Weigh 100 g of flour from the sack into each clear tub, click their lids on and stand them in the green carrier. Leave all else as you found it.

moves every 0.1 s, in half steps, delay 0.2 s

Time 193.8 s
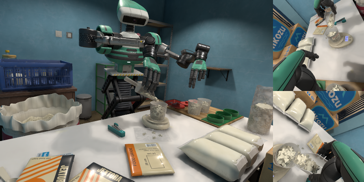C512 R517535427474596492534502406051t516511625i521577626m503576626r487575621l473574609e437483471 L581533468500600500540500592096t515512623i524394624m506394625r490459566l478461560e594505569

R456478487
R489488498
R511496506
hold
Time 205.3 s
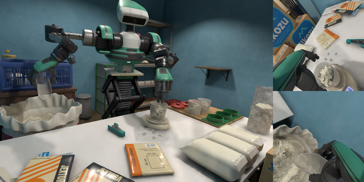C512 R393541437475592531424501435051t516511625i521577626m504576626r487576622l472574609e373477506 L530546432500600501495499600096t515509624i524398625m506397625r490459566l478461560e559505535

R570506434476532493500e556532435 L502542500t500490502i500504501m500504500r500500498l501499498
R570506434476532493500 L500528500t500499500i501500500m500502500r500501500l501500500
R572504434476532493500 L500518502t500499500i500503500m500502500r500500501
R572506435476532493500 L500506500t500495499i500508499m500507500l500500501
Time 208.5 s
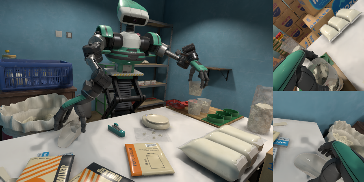C512 R442571390499598483400500505087t515496624i521599625m504597625r487597622l473595607e440502475 L591534477501600500448500585071t515496625i524409625m506409625r489457556l478458551e596507577

R500472500 L595498570500478500500
R498446500 L595498570500478500500e517470570
R496426501e455470491 L593500570502478500500e514468566
R484418499t500501501e449464492 L586508566502478500500e509472560
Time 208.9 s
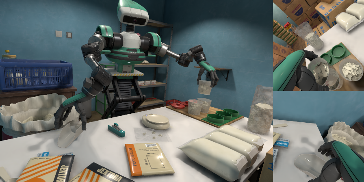C512 R442565390499598483400500505086t515496624i521597626m504597626r487598622l473594607e437500475 L613534493500600500433500575071t515495625i524409625m506409625r489457556l478458551e602502595

R465420499e444468496 L576520559502482500500
R440426497t500501500 L554544542500486500500
R420430497 L532570524500492500500
R411436497 L512588510
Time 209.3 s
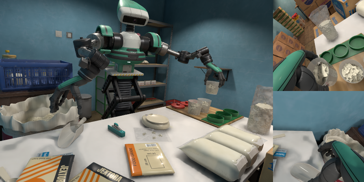C512 R438551390499598483400500505085t515497625i521597626m504597626r487598622l473594607e428495473 L627537504500600500425500566071t515495625i524409625m506409625r489457556l478458551e603498604

R418442497 L503590503
R438458497 L498572500
R461472498 L498548500
R482486500 L500522500
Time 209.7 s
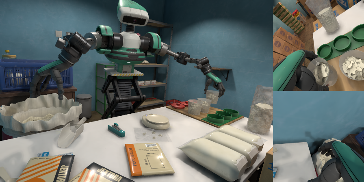C512 R421538389499599483400500506085t515497624i521597626m504597626r487598622l473594607e415490475 L630554506500600501423499564071t515495625i524409625m506409625r489457556l478458551e602501607

hold
hold
hold
hold
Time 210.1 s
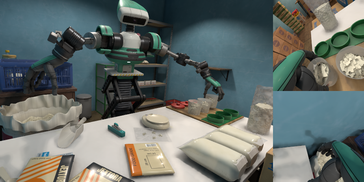C512 R417536389499599483400500505085t515497624i521597626m504597626r487598622l473594607e412489476 L630559506500600500423500564071t515495625i524409625m506409625r489457556l478458551e601504607

hold
hold
L500496500
hold
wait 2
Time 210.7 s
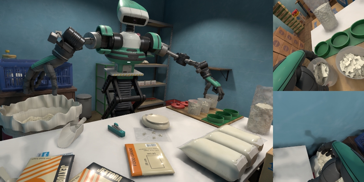C512 R417536389499599483400500506085t515497624i521597626m504597626r487598622l473594607e412489476 L630559506500600500423500564071t515495625i524409625m506409625r489457556l478458551e601504607

L498502500
L498508500
L498518500
L500522502
L500520502
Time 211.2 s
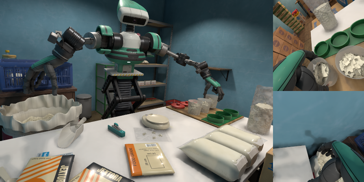C512 R417536389499599483400500506085t515497624i521597626m504597626r487598622l473594607e412489476 L629560506500600500423500564071t515495625i524409625m506409625r489457556l478458551e601504607

L500512500t501493500i500505500m500503500
L500504500t500498500i500502500m500501500
L500502502t500501500i500499500m500499500
Lt500501500i500498500m500498500
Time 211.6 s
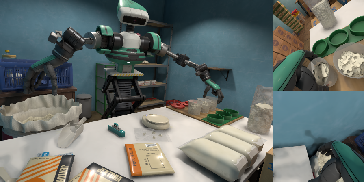C512 R417536389499599483400500506085t515497624i521597626m504597626r487598622l473594607e412489476 L629563506500600500423500564072t515496625i524409625m506409625r489457556l478458551e600505606

Lt500501500i500498500m500498500
Lt500502500i500498500m500497500
Lt500506500i500494500m500494500r500501501l500501501
Lt500509500i500492500m500492500r500501504l500502504
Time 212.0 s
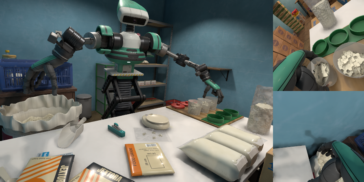C512 R417536389499599483400500506085t515497624i521597626m504597626r487598622l473594607e412489476 L629563506500600500423500564076t515498625i524407625m506407625r489457556l478458551e600505606

Ll500501503
Lr500501507l501502503
Ll501502503
Lr500501504l501501503
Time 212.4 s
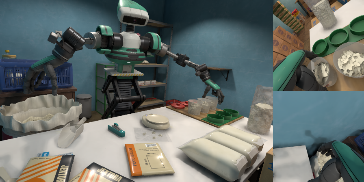C512 R417536389499599483400500506085t515497624i521597626m504597626r487598622l473594607e412489476 L630564506500600500423500564093t515507625i524399625m506399626r490459560l478460555e600505606

Lr500500502
Ll501500501
L500498500t500503499i500497500m500497500l500500501
L500486500t500505499i500495499m500495500
L500472500l500499501
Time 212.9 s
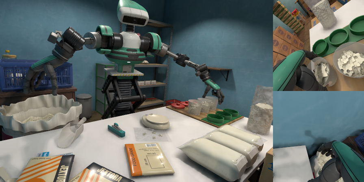C512 R417536389499599483400500506085t515497624i521597626m504597626r487598622l473594607e412489476 L630563506500600500423500564095t515508624i524398625m506398626r490460566l479462558e600505606

L498448502
L493434508t500497501i499505501m500502500
L476438532t500492501i499511501m500508500
L457454558t500486501i500513501m500511500
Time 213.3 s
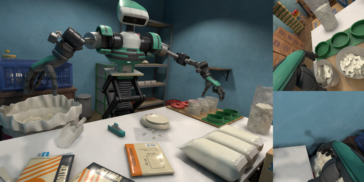C512 R417536389499599483400500506085t515497624i521597626m504597626r487598622l473594607e412489476 L629554507500600500423500564096t515511623i524395625m507394626r490459566l478461559e601502608

L443470580t500488500i500512500m500511500
L438484585500498500500t500490500i500512500m500512500
L444508573t500489500i500511500m500512500
L455536557500500502500t500493500i500504500m500512500
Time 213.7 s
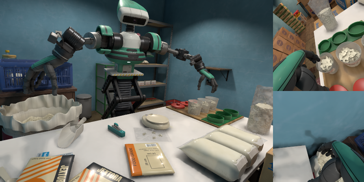C512 R417536389499599483400500506085t515497624i521597626m504597626r487598622l473594607e412489476 L619547521501600500423501564070t515496624i523413626m506409626r490459566l478461559e601489622

L470562539t500495500i500504500m500505500
L481576527t500496500i500503500m500504500
L489564515t500499500i500501500
L492542510t500494500i500503500m500505499r500500499l501500499
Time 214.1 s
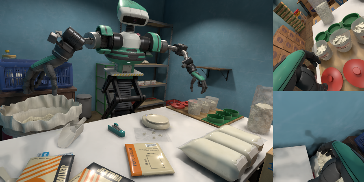C512 R417536389499599483400500506085t515497624i521597626m504597626r487598622l473594607e412489476 L612556529501600500423500564055t515489625i524419626m506419626r490459566l478461559e600483626

L497520505t500500499i500501500m500501500r500500501l501500500
L498506502t500496500i500503500m500502500r501500500
Lt500501500i500499500m500498500r500500501l500500501
Li500499500
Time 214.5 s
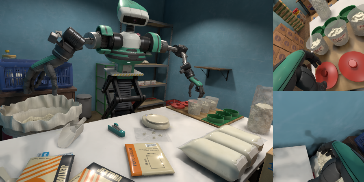C512 R417536389499599483400500505085t515497624i521597626m504597626r487598622l473594607e412489476 L611564530500600500423500564048t515485624i523421626m506422625r490460566l479461559e600485626

L500500500t500498500i500503500m500503500
L502504498t500496500i500503500m500503500r500500499
L502508498t501488498i500506499m500506499r500500497l500500498
L502510498t500498500i500502500m500501500r500501500l501500500
L502512498t500502500i501500500r500500501
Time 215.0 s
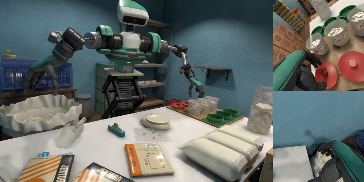C512 R417536389499599483400500506085t515497624i521597626m504597626r487598622l473594607e412489476 L611565530500600500423500564040t515480624i523425625m506425625r490459565l478461559e600486626

L502512500i500498501l500500501
L502512500t500501500i500501500m500501500
L502510500t500497500i500502500
L500512498t500500501m500501500
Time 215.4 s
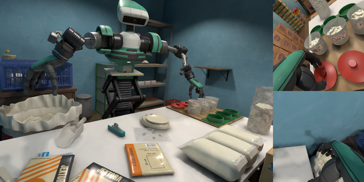C512 R417536389499599483400500506085t515497624i521597626m504597626r487598622l473594607e412489476 L611567530500600500423500564041t515481624i524425626m506425625r490460566l479461560e600488625

L500510500t500497500i500503500m500502500
L500510500t500488498i499507499m500506499r500500498l501500498
L502508500t500499500i499500500m500501500r500501500l501500500
L500506500i500498500r500500501
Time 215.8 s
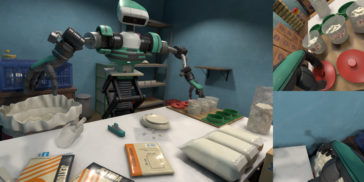C512 R417536389499599483400500506085t515497624i521597626m504597626r487598622l473594607e412489476 L611569530500600500423500564036t515479624i524428626m506427625r490460566l478461560e600489625

L500506500r500500501l500500501
L498506500
L500500500
hold
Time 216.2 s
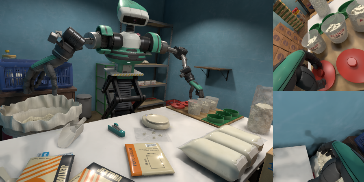C512 R417536389499599483400500506085t515497624i521597626m504597626r487598622l473594607e412489476 L611570530500600500423500564035t515478624i523428625m506428625r490460566l479461560e600490625

L500500500
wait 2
Li501499500
Lt500498500i500501500m500501500
Lt500494500i500504500m500505500
hold
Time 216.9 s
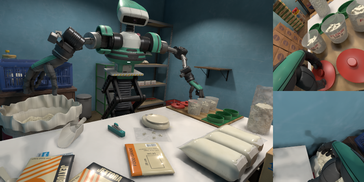C512 R417536389499599483400500506085t515497624i521597626m504597626r487598622l473594607e412489476 L611570530500600500423500564036t515478624i524428625m506428625r490460566l479461560e600490625

L498500500t500495500i500505500m500505500
Lt500495500i500505500m500505500
Li500505500m500505500
Lt500495500i500505500m500505500
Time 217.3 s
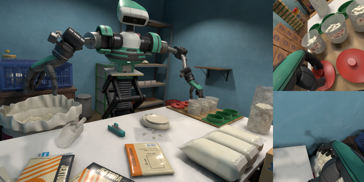C512 R417536389499599483400500506085t515497624i521597626m504597626r487598622l473594607e412489476 L611570530500600500423500564025t515473625i524433625m506433625r490460566l479461560e600490625

Lt500495500i500505500m499500500
Lt500494500i500505500m500499500
Lt500500499i500505500
Lt500491497i499504498m500505498r500500499l500500499
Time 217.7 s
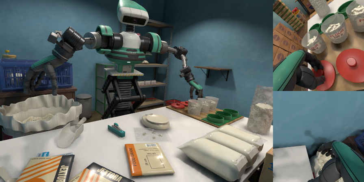C512 R417536389499599483400500506085t515497624i521597626m504597626r487598622l473594607e412489476 L611570530500600500423500564017t515469625i524438626m506436626r490460566l479461560e600490625

Lt502481494i498508497m500510497r500500497l500500497
L500500500t502479493m500509497l501500497
L500488500i498508497r500500497
L500474500t502480493i498509497m499510496r500500497l501499497
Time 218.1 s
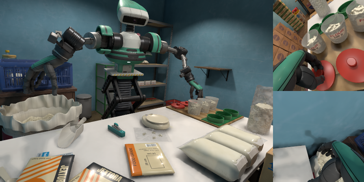C512 R417536389499599483400500506085t515497624i521597626m504597626r487598622l473594607e412489476 L611570530500600500423500564014t515467624i524440625m506437625r490460564l478461558e600490625

L502448500r500500497
L502426500r500500497l500500498
L503414497t502479492i499510496r500500497l500500498
L507414492l500499498
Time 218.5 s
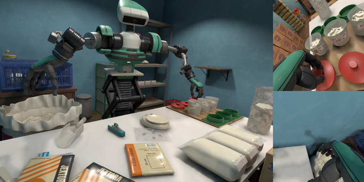C512 R417536389499599483400500506085t515497624i521597626m504597626r487598622l473594607e412489476 L611563530500600500423500564013t515467624i523440625m506437625r490460561l479460554e600487626

L519434475t502478491i498511496m500511495r500499498l500499498
L535460456t502477491m500512495r500499498
L548484437t502476491i498511496l500499499
L556496427i498512496r500499499
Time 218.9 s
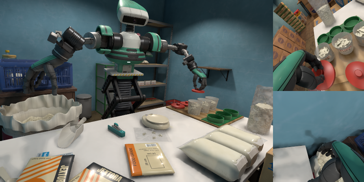C512 R417536389499599483400500506085t515497624i521597626m504597626r487598622l473594607e412489476 L614548526500600500423500564013t515466624i524440625m506437625r490460558l479459552e600481627

L557502424l500499499
L556504429
L545502443r499499499
L530502461
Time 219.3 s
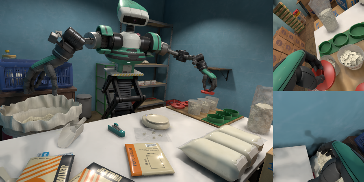C512 R417536389499599483400500505085t515497624i521597626m504597626r487598622l473594607e412489476 L627547511499600500423499564013t515466624i524440625m506437625r490459557l478458551e601499612

L516500480
hold
hold
hold
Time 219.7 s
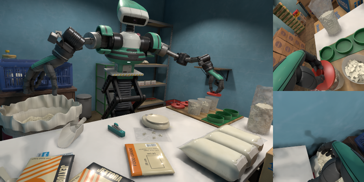C512 R417536389499599483400500506085t515497624i521597626m504597626r487598622l473594607e412489476 L631547505500600500423500564013t515466624i524440625m506437625r490458556l478458551e601503606

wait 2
L502500500
hold
L500500500
hold
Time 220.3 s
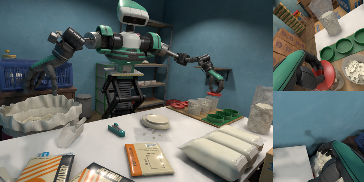C512 R417536389499599483400500506085t515497624i521597626m504597626r487598622l473594607e412489476 L631547505500600500423500564013t515466624i524440625m506437625r490458556l478458551e601503606

hold
L501500504497500503500
L503502505492500510500
L504508511487500517500
L505512513483500524500m500513494r500499500
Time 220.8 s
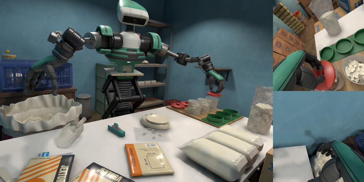C512 R417536389499599483400500505085t515497624i521597626m504597626r487598622l473594607e412489476 L631548506497600497423500564013t515466624i524440625m506437625r490458556l478458551e601502607

L503514514484500522500
L502516510487500515500
L499518504493500508500
L498518498
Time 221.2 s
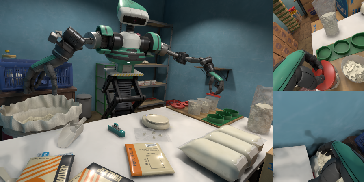C512 R417536389499599483400500506085t515497624i521597626m504597626r487598622l473594607e412489476 L631551508484598487424496564013t515467624i524440625m507437625r490457556l478458551e601500613

L492510493
L488504492
L488502492503500495500e502500489
L491504494508500490500
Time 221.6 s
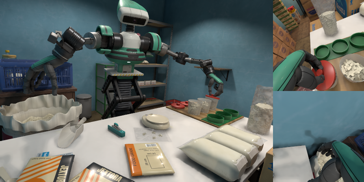C512 R417536389499599483400500506085t515497624i521597626m504597626r487598622l473594607e412489476 L630553507483597486424496564013t515467624i524440625m507437625r490457556l478458551e601502612

L492504493511500485500
L492506493513500483500
L495506495513500483500
L495506497511500485500
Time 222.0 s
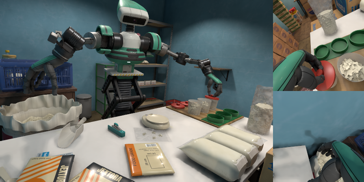C512 R417536389499599483400500506085t515497624i521597626m504597626r487598622l473594607e412489476 L629554506492599493423498564013t515467624i524440625m507437625r490457556l478458551e601503609

L495504497508500490500
L496504499505500493500
hold
L500504500
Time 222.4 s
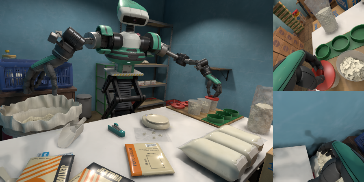C512 R417536389499599483400500506085t515497624i521597626m504597626r487598622l473594607e412489476 L629555505499600499423500564013t515467624i524440625m507437625r490457556l478458551e600504607

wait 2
L500508500
L498514500
L498520500
L498524500
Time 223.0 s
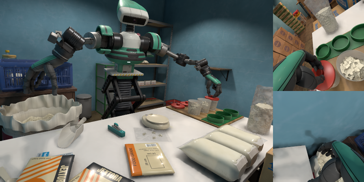C512 R417536389499599483400500505085t515497624i521597626m504597626r487598622l473594607e413489476 L629555505500600499423501564013t515467624i524441625m507437625r490457556l478458551e600505606

L498530500
L498532500
L500534500t503475490m499512495
hold
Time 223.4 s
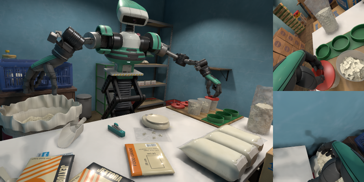C512 R417536389499598483400500505085t515497624i521597626m504597626r487598622l473594607e413489476 L629555505501600498423502564013t515467624i524441625m507437625r490457556l478458551e600505606

hold
hold
hold
L498528502
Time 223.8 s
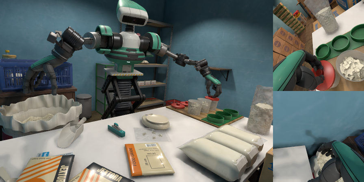C512 R417536389499598483400500506085t515497624i521597626m504597626r487598622l473594607e413489476 L629555505500600499423501564013t514467624i523441625m506437625r490457556l478458551e600505606

L500522502
L500510500
L500494500
L500472500
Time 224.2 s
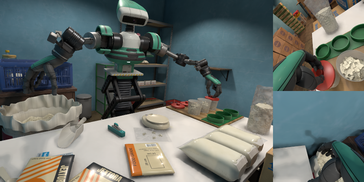C512 R417536389499599483400500506085t515497624i521597626m504597626r487598622l473594607e412489476 L629555505500600499423501564013t514467624i524441625m506437625r490457556l478458551e600505606

L504450499
L510444490
L521454475
L535478456
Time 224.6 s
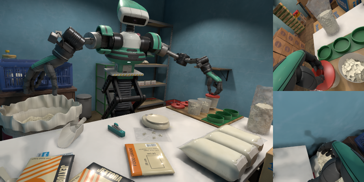C512 R417536389499599483400500506085t515497624i521597626m504597626r487598622l473594607e412489476 L629549505500600499423500564013t515467624i524440625m506437625r490457556l478458551e601504606

L549496440
L553506433
L553504433
L550504438500502498500
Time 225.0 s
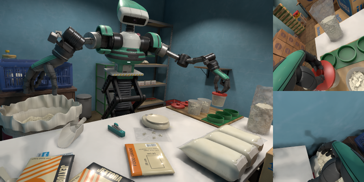C512 R417536389499599483400500506085t515497624i521597626m504597626r487598622l473594607e412489476 L637545496499600500423500564013t515467624i524440625m506437625r490457556l478458551e601506597

L547504443
L538502457
L524502470
L512500487
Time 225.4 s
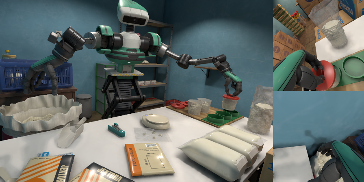C512 R417536389499599483400500506085t515497624i521597626m504597626r487598622l473594607e412489476 L647547484499600500423499564013t515467624i524440625m506437625r490457556l478458551e598506580

hold
hold
hold
L500500500
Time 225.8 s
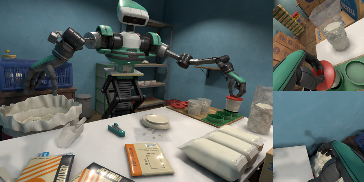C512 R417536389499599483400500506085t515497624i521597626m504597626r487598622l473594607e412489476 L650547481500600500423500564013t515467624i524440625m506437625r490457556l478458551e596505574

hold
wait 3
L498500500
L497504503
L497508503
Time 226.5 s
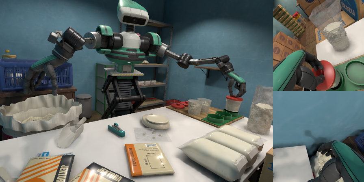C512 R417536389499599483400500506085t515497624i521597626m504597626r487598622l473594607e412489476 L650547481500600500423500564013t515467624i524440625m506437625r490457556l478458551e596505574

L498510502
L500510500
L500510500t501475490
L500510500
